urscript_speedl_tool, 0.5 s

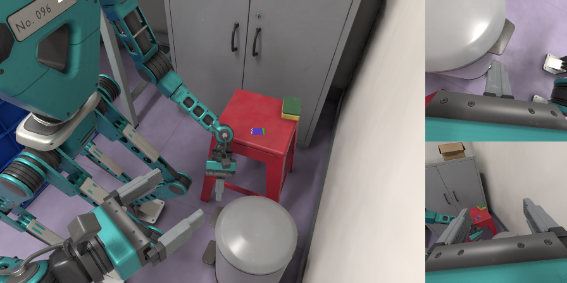R -60 416 246, 73 7 68, 68 -4 -73, 94. L 19 882 529, -6 76 -64, -100 0 9, 0. Camera 1244, 0 75 66, 100 0 0

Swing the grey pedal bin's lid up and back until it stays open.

speedl(in_tool([0.000, 0.000, 0.000, 0.00, 0.00, 0.00]), a=5) # right
rq_move(0) # right
speedl(in_tool([0.006, 0.001, 0.067, 0.00, 0.00, 0.00]), a=5) # left
rq_move(255) # left
